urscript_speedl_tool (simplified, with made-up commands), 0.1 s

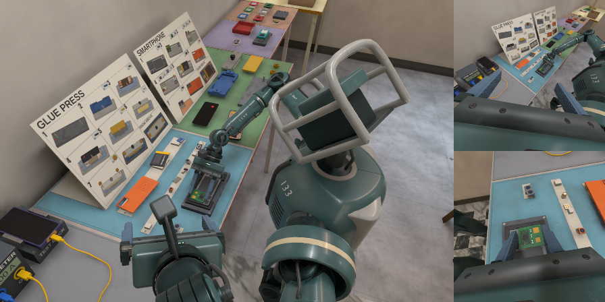R -65 889 756, -31 67 -68, -94 -10 33, 49. L -76 440 303, -26 50 82, 97 12 23, 110. Base. Camera 932, 2 67 74, 100 -4 0

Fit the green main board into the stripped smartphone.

right: speedl(in_tool([-0.005, -0.001, 0.004, 0.02, 0.00, -0.02]), a=5)
right: rq_move(148)
left: speedl(in_tool([0.000, 0.000, 0.000, 0.00, 0.00, 0.00]), a=5)
left: rq_move(0)
set_base([0.000, 0.000, 0.00])
